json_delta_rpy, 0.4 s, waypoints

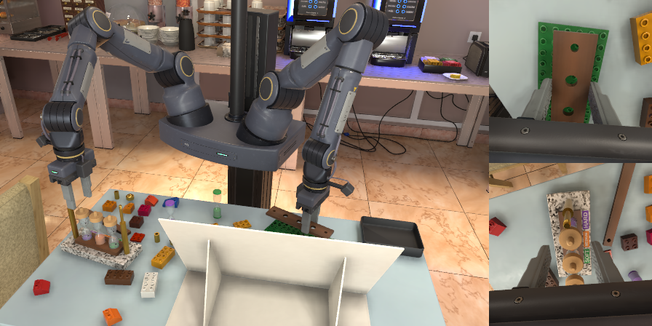R 590 -121 160, 0 0 -100, -99 -12 0, 49. L 274 399 65, 0 0 -100, 99 -12 0, 44. Base. Camera 1158 632 742, -78 -39 -48, -46 89 3

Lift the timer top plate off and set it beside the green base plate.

{"right": {"position": {"x": 0.1, "y": 0.1, "z": -0.3}}, "left": {"position": {"x": -2.5, "y": 4.6, "z": -37.7}, "rotation": {"roll": 0.0, "pitch": 0.1, "yaw": -0.5}, "grip": 0.31}, "base": {"forward": 0.0, "left": -0.1, "turn_left": 0.0}}
